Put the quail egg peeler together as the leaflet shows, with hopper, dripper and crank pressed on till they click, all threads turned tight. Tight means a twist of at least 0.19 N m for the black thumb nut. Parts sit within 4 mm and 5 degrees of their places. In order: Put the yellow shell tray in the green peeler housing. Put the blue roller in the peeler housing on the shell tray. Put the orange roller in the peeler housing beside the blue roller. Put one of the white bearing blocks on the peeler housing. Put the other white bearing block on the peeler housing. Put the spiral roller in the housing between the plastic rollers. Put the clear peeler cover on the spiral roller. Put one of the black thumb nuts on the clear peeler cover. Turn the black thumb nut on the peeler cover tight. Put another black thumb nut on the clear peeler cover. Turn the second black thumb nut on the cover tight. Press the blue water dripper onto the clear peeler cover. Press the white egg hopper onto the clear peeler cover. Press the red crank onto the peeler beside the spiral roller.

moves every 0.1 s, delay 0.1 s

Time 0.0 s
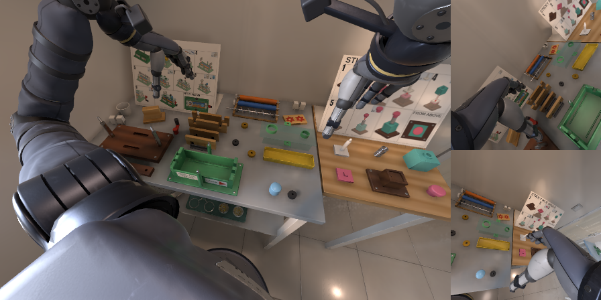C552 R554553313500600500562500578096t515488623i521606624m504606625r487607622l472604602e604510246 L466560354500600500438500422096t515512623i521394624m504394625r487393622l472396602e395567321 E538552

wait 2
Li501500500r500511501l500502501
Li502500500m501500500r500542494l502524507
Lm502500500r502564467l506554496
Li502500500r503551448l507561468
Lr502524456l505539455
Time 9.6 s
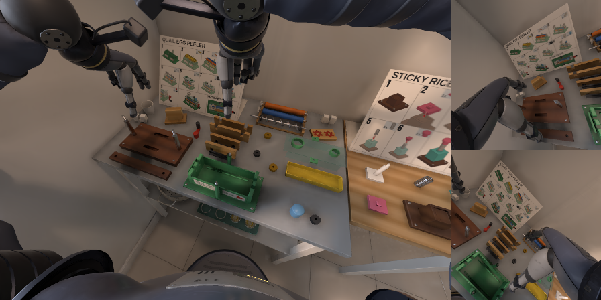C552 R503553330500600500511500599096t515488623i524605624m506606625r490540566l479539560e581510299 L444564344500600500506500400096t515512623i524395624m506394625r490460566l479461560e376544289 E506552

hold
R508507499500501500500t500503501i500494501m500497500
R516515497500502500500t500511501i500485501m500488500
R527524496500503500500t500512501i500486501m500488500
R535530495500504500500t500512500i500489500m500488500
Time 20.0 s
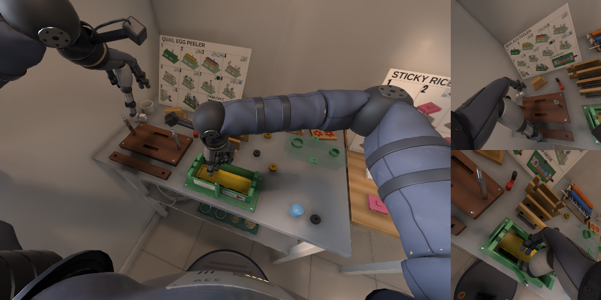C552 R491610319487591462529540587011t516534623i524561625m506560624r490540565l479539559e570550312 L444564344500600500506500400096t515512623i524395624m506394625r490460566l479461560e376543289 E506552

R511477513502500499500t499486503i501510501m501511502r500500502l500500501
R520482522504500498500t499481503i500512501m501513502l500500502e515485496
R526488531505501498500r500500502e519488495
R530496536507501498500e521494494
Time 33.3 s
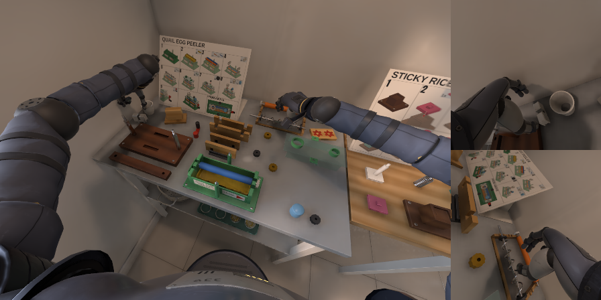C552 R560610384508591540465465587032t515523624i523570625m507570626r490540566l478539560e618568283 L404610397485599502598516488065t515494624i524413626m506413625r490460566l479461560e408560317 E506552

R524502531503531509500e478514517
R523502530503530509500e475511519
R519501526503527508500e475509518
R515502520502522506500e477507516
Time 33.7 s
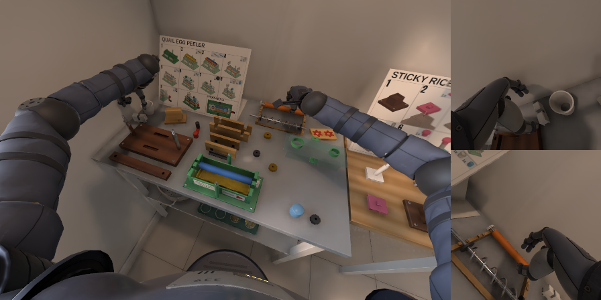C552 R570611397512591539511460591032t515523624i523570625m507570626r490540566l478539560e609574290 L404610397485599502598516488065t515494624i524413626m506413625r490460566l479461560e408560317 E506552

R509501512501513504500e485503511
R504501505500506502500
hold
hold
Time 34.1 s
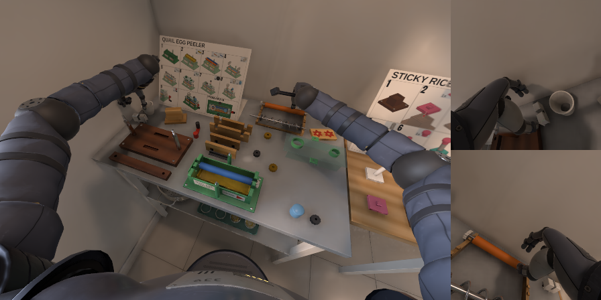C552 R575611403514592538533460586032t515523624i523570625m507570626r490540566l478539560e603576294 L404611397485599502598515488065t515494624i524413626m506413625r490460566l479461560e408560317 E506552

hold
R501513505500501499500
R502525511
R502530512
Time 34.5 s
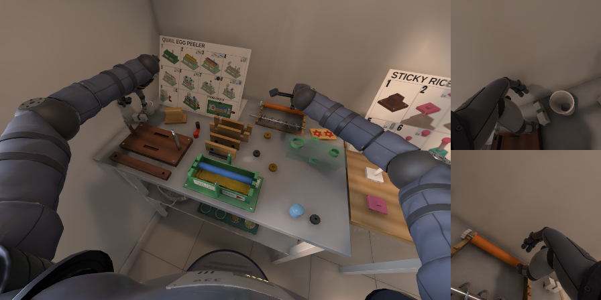C552 R575615405515591537533460585032t515523624i523570625m507570626r490540566l478539560e601576295 L404610397485599502598515488065t515494624i524413626m506413625r490460566l479461560e408560317 E506552

R504527511501501500500
R503523509
R502515506t500504500i500497500m500495499
R502508503t500505500i500496500
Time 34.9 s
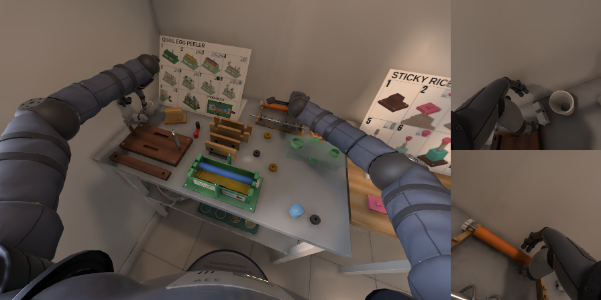C552 R577626409515591538534459585032t515523624i523570625m507570626r490540566l478539560e595581297 L404611397485599502598515488065t515494624i524413626m506413625r490460566l479461560e408560317 E506552

R501503501500499500500m500495500
Rt500504500i500496500m500496500
Rt500504500i500496500m500501500
Rt500504500i500496500
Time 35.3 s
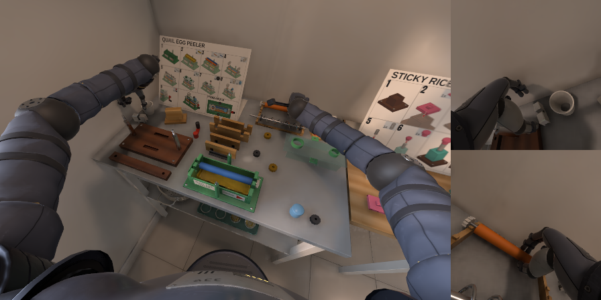C552 R577627410515591538534459585022t515528624i524565625m507565625r490540566l478539560e594582297 L404611397485599502598515488065t515494624i524413626m506413625r490460566l479461560e408560317 E506552

Rt500501500i500501500m500499500
Rt501508498i499497499m499494499r500500499l500500499
Rt502515495i499493498m499490497r500500497l501500497
R500498500t502521493i499489497m499489496
R500487500r500500497l501501497
R499475499t502520493i499490497m500489496r500500497l501500497e508488500
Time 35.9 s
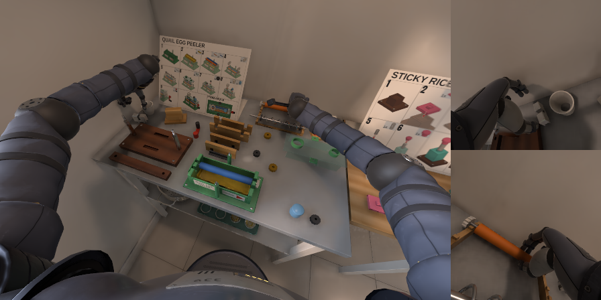C552 R577627410515591538533459585018t515531624i523564625m506564625r490540564l479539557e594582297 L404611397485599502598515488065t515494624i524413626m506413625r490460566l479461560e408560317 E506552

R495471494500496498500r500500497e513485499
R490472489499491497500r500500497l500500498
R485475483498484496500r500500497l500500498
R481476478497479495500
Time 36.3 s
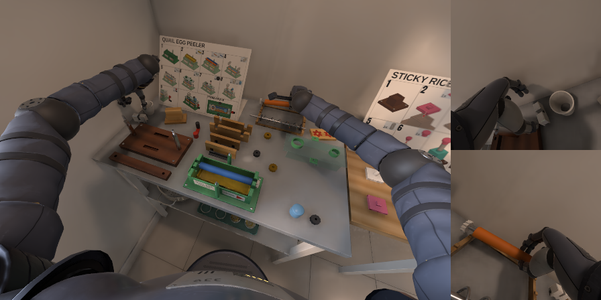C552 R575617407515591538527459587018t515531624i524563625m507564625r490540561l479539554e599577296 L404611397485599502598515488065t515494624i524413626m506413625r490460566l479461560e408560317 E506552

R478478474497477494500r500501498l500501498
R476477473497475493500
R475477473496474493500
R476477474496474493500r500501499l500501499e517473492
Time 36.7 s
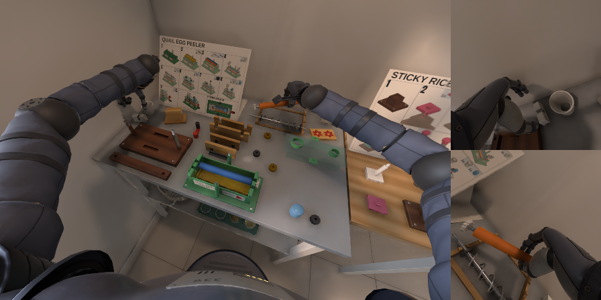C552 R565607397511592539493462592018t515531624i524563625m507564625r490541558l479540552e610571290 L404611397485599502598515488065t515494624i524413626m506413625r490460566l479461560e408560317 E506552

R476480474496474493500
R475482473496475494500
R473487471496476494500r499501499
R472491470497475494500
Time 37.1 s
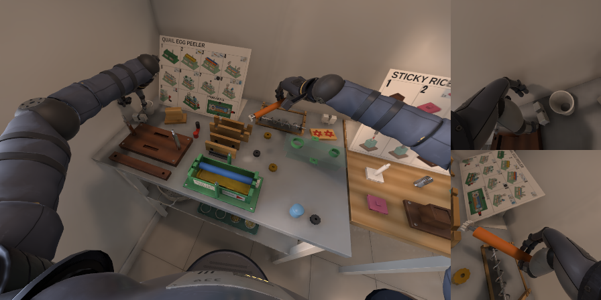C552 R555598386506593537456469584018t515531624i524563625m507564625r490541557l478541551e616561287 L404610397485599502598515488065t515494624i524413626m506413625r490460566l479461560e408560317 E506552

R474496473496475494500
R478498476496475494500
R477499476496474493500
R476499475496474493500
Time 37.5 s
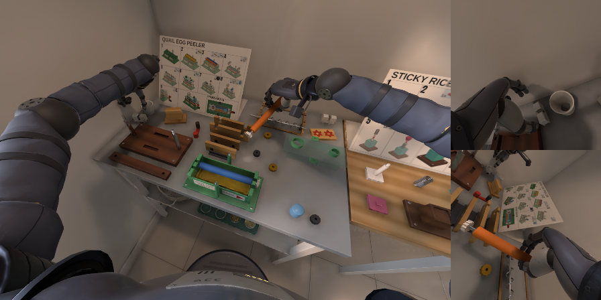C552 R544596374503594534426479564018t515531624i524563625m507564625r490542556l478541551e617556286 L404610397485599502598515488065t515494624i524413626m506413625r490460566l479461560e408560317 E506552

R476499475496474494500
R476499476496474494500
R474499474496474493500e488496512
R473500471496474493500e485495514
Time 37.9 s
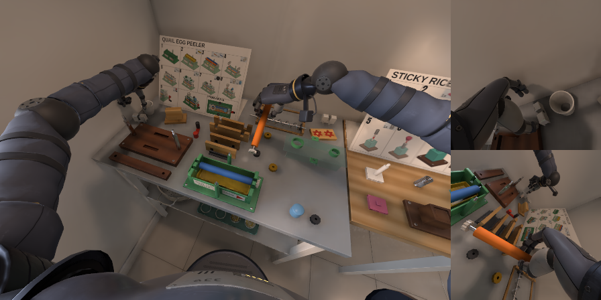C552 R534596363500595530405491531018t515531624i524563625m507564625r490542556l478541551e614554289 L404610397485599502598515488065t515494624i524413626m506413625r490460566l479461560e408560317 E506552

R473500471496474493500e483497515
R473500472496475493500e481498516
R474500473496475493500e480498516
R475499474496475493500
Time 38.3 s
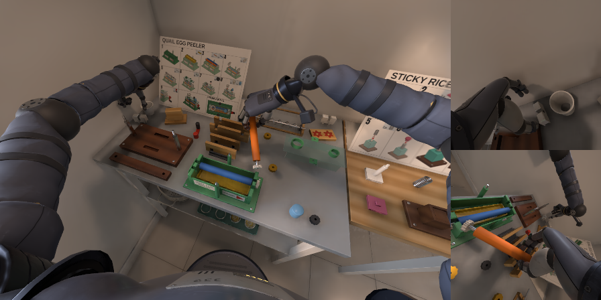C552 R523597352500597525400501498018t515531624i524563625m507564625r490542556l478541551e608554295 L404611397485599502598515488065t515494624i524413626m506413625r490460566l479461560e408561317 E506552

R475500474496475493500
R475500473497474493500
R475501473497474493500
R475502474496475493500
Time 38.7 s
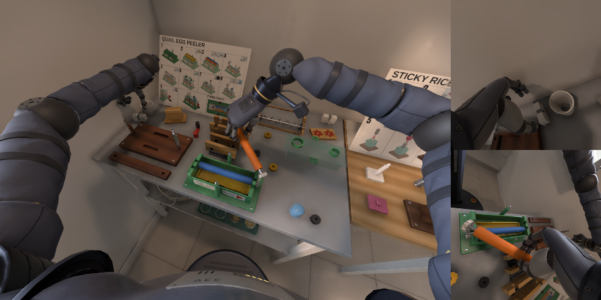C552 R511596339502598520411511456018t515531624i524563625m507564625r490542556l478541551e597552303 L404610397485599502598515488065t515494624i524413626m506413625r490460566l479461560e408560317 E506552

R474505474496475493500e464495516
R474508473496475493500
R475510473497476493500
R477512475497477493500
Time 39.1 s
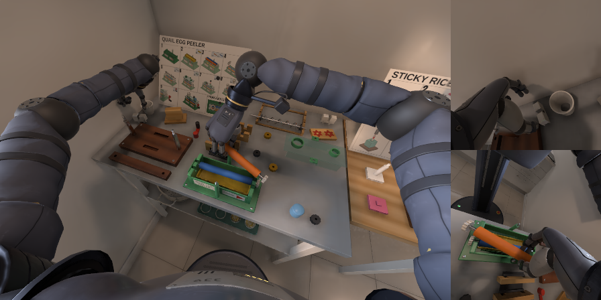C552 R500599328505599516435516425018t515531624i524563625m507564625r490542556l478541551e582551309 L404610397485599502598515488065t515494624i524413626m506413625r490460566l479461560e408560317 E506552

R481514479497480494500
R485517484497485495500
R491521491499491497500
R497522497500496499500
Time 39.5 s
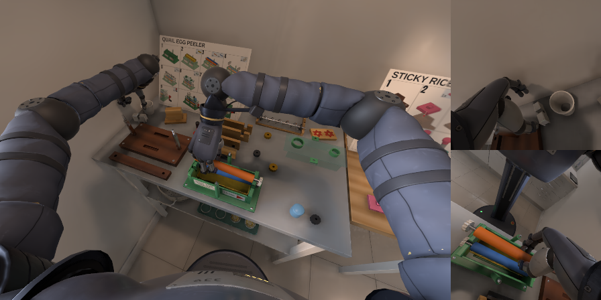C552 R492605318509599514462517409018t515531624i524563625m507564625r490542556l478541551e568554313 L404610397485599502598515488065t515494624i524413626m506413625r490460566l479461560e408560317 E506552

R500515499e498505500
R500506500
hold
hold
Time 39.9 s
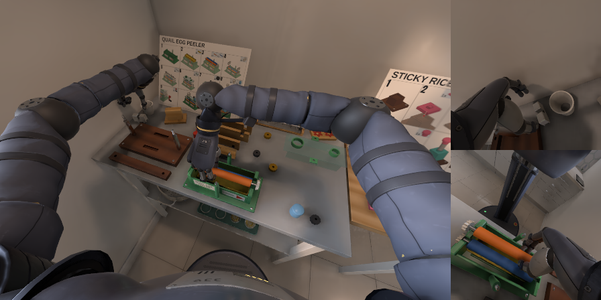C552 R491612318510598515465517408018t515531624i524563625m507564625r490542556l478541551e566557312 L404610397485599502598516488065t515494624i524413626m506413625r490460566l479461560e408560317 E506552

hold
hold
R500506499499501498500
R500512499498503496500
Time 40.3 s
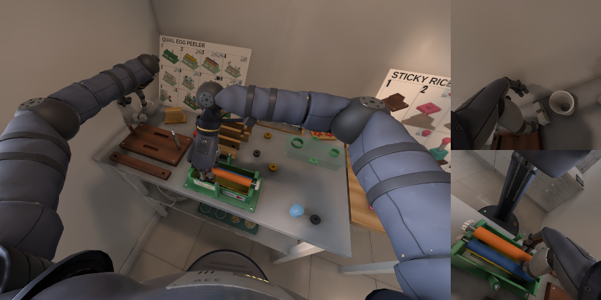C552 R491612318510598514465517408018t515531624i524563625m507564625r490542556l478541551e566557313 L404610397485599502598515488065t515494624i524413626m506413625r490460566l479461560e408560317 E506552

R500515500
R500513500
R500510500
R500506500
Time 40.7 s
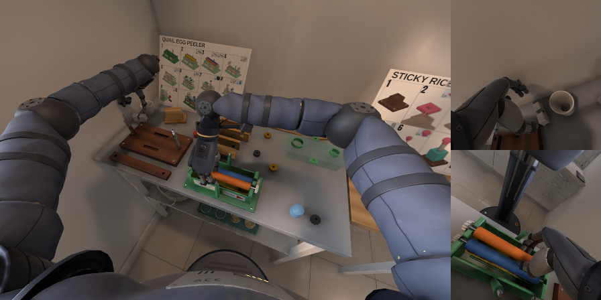C552 R491618318513598512463517409018t515531624i524563625m507564625r490542556l478541551e564560312 L404610397485599502598515488065t515494624i524413626m506413625r490460566l479461560e408560317 E506552

hold
R500503499
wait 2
Rt502516495i499493498m499493497r500501499
Rt501505499i500498499m500498499r500501500
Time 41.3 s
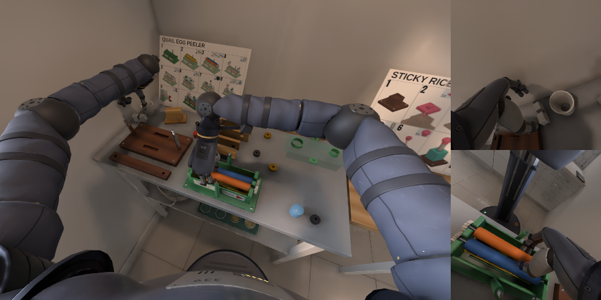C552 R491618318513598512463516408018t515530624i524563625m507563625r490542556l478541551e564560312 L404610397485599502598515488065t515494624i524413626m506413625r490460566l479461560e408560317 E506552

R501502500t500499500i500501500m500501500r500499500
Rt500498500i500502500m500503500r500499500
Rt500497500i500504500m500504500
Rt500497500
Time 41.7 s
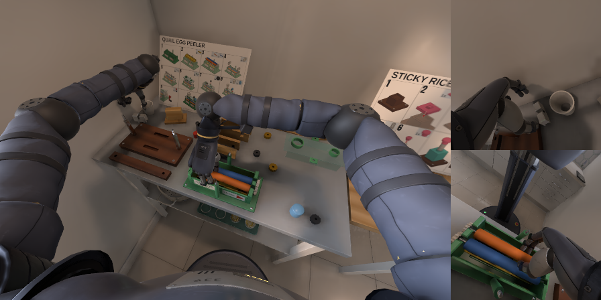C552 R491618318513598512463517409020t515529624i524564625m507563625r490542556l478541551e564560313 L404610397485599502598515488065t515494624i524413626m506413625r490460566l479461560e408560317 E506552

Rt500497500i500502500m500504501
Rt500496500m500505501
hold
Rt500496501m501506502
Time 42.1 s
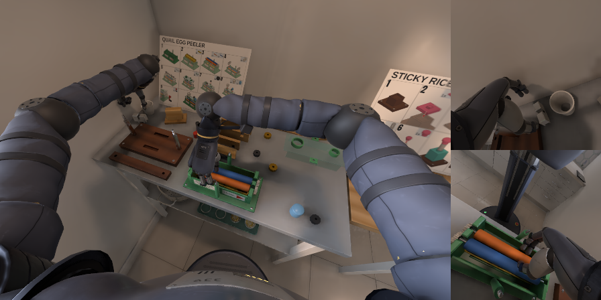C552 R491618318513598513463517409023t515528624i524567625m507564624r490542556l478541551e564560313 L404610397485599502598515488065t515494624i524413626m506413625r490460566l479461560e408560317 E506552

Rt500496501m501507502
Rt500496501
Rm500507503
Rt500496501m500507503
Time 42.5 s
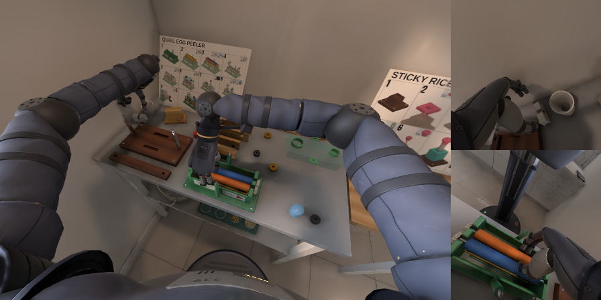C552 R491618318513598513463517409025t515526624i524567625m507565624r490542556l478541551e564560313 L404610397485599502598515488065t515494624i524413626m506413625r490460566l479461560e408560317 E506552

Rm500508503
hold
Rt500499500m501508502
hold
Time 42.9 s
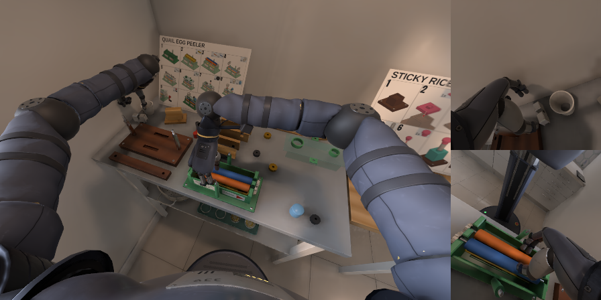C552 R491618318513598513463517409028t515523625i524567625m507565625r490542556l478541551e564560313 L404610397485599502598516488065t515494624i524413626m506413625r490460566l479461560e408560317 E506552

Rt500501500m501509502
R500497499 L500505500
R500483499 L499516501500499500500
R500470499t500501500e499482502 L499525502500498500500
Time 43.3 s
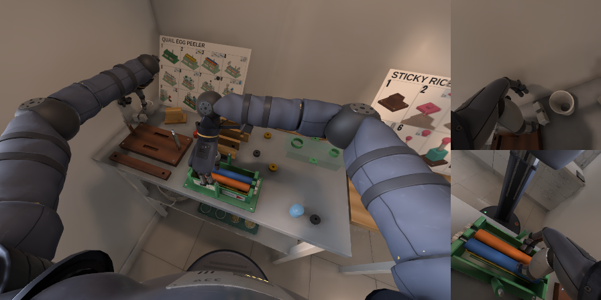C552 R491618318513598513463517409029t515524625i524567625m507568625r490542556l478541551e564560312 L404611397485599502598515488065t515494624i524413626m506413625r490460566l479461560e408560317 E506552

R501465500m499498500r500500503l500499502e502479501 L499527501
R505468503500504500500t500493500i500509501m499503499r500499504l501498505e507483500 L500524500
R512476507499512500500t500484500i500518501m499511499r500501505l500499504e515487499 L501519500
R519485512497520500500t500483500i500518500m499514499r500499505 L501513500t500495500i500504500m500505500
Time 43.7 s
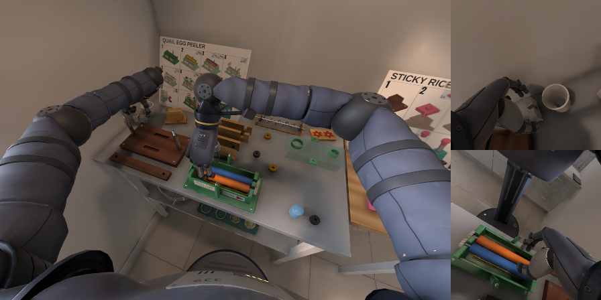C552 R492605318513598512461517409032t515523625i524569625m507573626r490541559l478540553e566554313 L404623397485599502598515489065t515494624i524413626m506413625r490460566l479461560e412566318 E506552

R525493516496526501500r500499505l500500502
R528499518496530502500 Lt500495500i500504500m500505500
R530501519496531502500i500502500 Lt500496500i500504500m501505500
R531501519496532501500r500500501l500500502e538500487 Lt500496500i500505500m501505500
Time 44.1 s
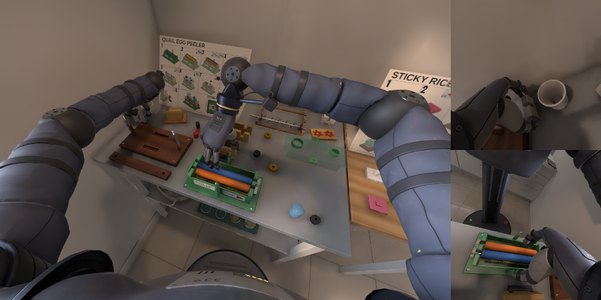C552 R501600324515599502431512429064t515507625i524586625m506587625r490540565l478540557e579552310 L404625397485599502598515489057t515489624i524417626m506417625r490460566l479461560e412567318 E506552

R531501519496532501500e538499484 Lt500501500i500505500m501500500
R530501519496532501500e537500482 Lt500498500i500501500m500501500
R531502519496531501500l501500501e533500482 Lt500489499i499504499m499505499r500500498l500500499
R531503519496531501500 Lt501479498i499507499m499509498r500500497l501500497
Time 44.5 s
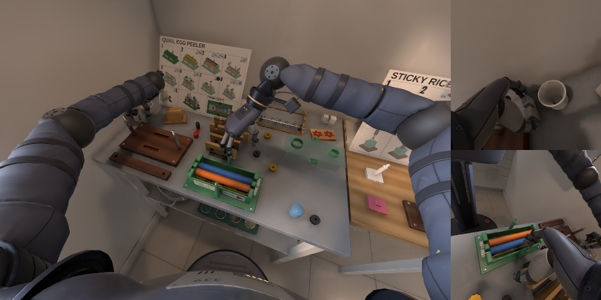C552 R514601332511599490405507468066t515506625i524587625m506587625r490540566l478540558e596553303 L404625398485599502598515489055t515490624i524420626m507419626r490460566l479461560e412567318 E506552

R531503519497532501500 Lt501477496i499510498m500511497
R531504519497532501500 Lt502477496i499512498m500512497r500500497l501499497
R531503519496532502500 Li499511499m500513497r500500497l501500498
R531503519496531502500e523495480 Ll500500498
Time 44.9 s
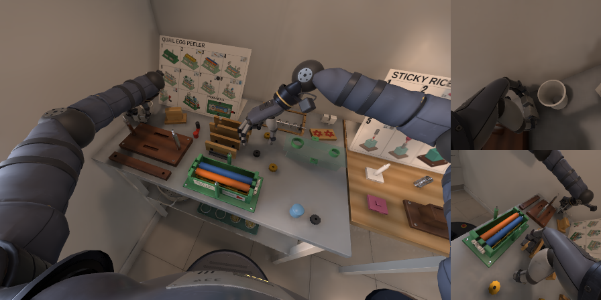C552 R528602340502598481401505515066t515506625i524587625m506587625r490540566l479540559e608553295 L404625397485599502598515489050t515486624i524421625m506420625r490460563l479461557e412567318 E506552

R532503518497531501500 Lt501477496r500500497l500500498
R532503518497532501500
R531503518496532501500 Lr500499497l500499498
R531503518496532501500
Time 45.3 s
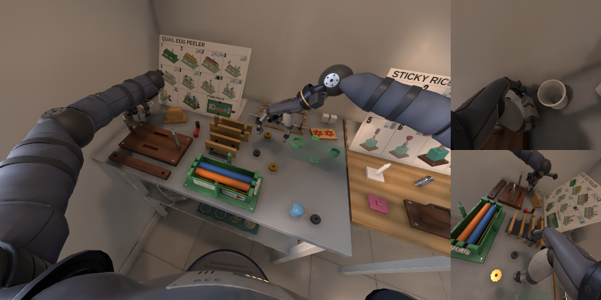C552 R541603348489597477419505559066t515506625i524587625m506587625r490540566l479540559e618551286 L404625397485599502598515489051t516487624i524421625m506421625r490460560l479460554e412567318 E506552

R531503518496532501500
R531503517498531501500e510492487 Lt500477496r499499498l500499498
R531503517501531502500e511492485
R531503516503532502500
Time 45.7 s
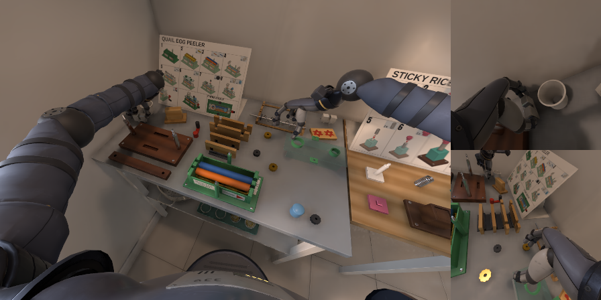C552 R552604355478595478450508586066t515506625i524587625m506587625r490540566l479540559e623549280 L404625397485599502598515489051t516487624i524421625m506421625r490459558l479459553e412567318 E506552

R531503515503532502500 Lr500498499
R531502516504532502500
R530503516504532502500
R529503516503533502500
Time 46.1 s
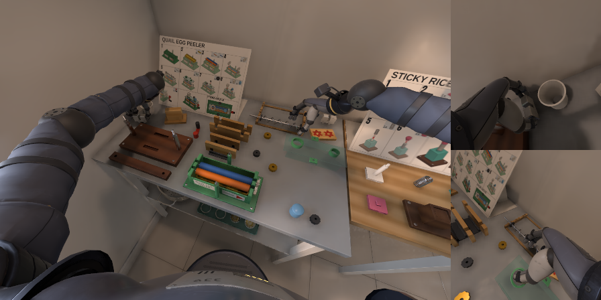C552 R567606364468595497500503600066t515506625i524587625m506587625r490540566l479540559e627548274 L404625398485599502598515489051t515487624i524421625m506421625r490457556l478459551e412567318 E506552

R529503516503533502500e499503502
R529503516504532502500e498503504
R529503516504532502500e495504509
R529503517504532502500e493504513
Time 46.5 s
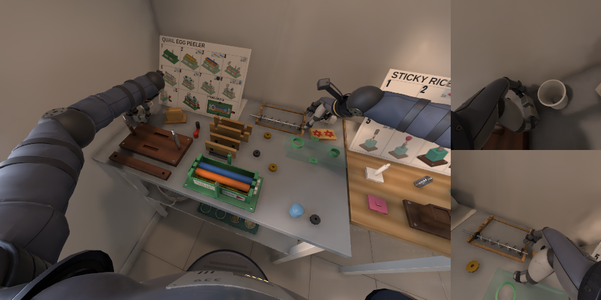C552 R578607370468594515541499591066t515506625i524587625m506587625r490540566l479540559e627550273 L404625397485599502598515489051t515487624i524421625m506421625r490457556l478459551e412567318 E506552

R529503517504533501500
R529503517503533501500
R528503517503532502500
R528504517504532502500
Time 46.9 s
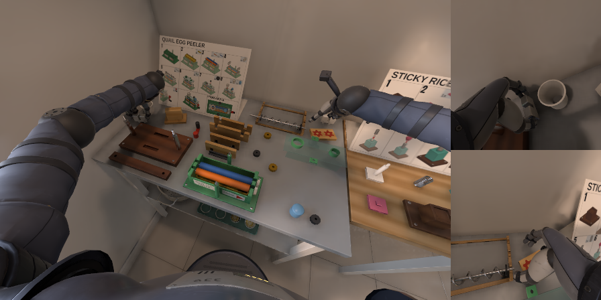C552 R593609379480591536582496557066t515506625i524587625m506587625r490540566l479540559e623552279 L404625397485599502598515489051t515487624i524421625m506421625r490457556l478459551e412567318 E506552

R527503517504532502500e480504523
R527504517503532502500e476504525
R527502518503532501500e470506529
R526503516503531501500e468507527
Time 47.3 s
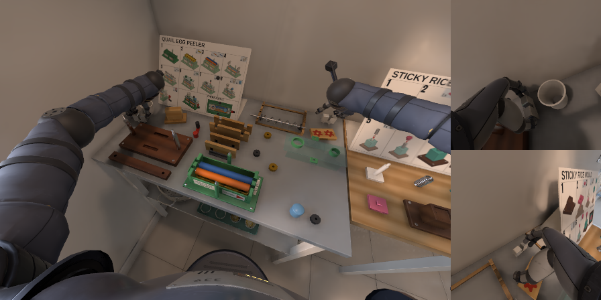C552 R606610387496588546599498512066t515506625i524587625m506587625r490540566l479540559e615554289 L404625397485599502598516489051t515487624i524421625m506421625r490457556l478459551e412567318 E506552

R522503514503527501500e467507526
R517503510502519501500
R508501506502510501500
R503499501501504500500
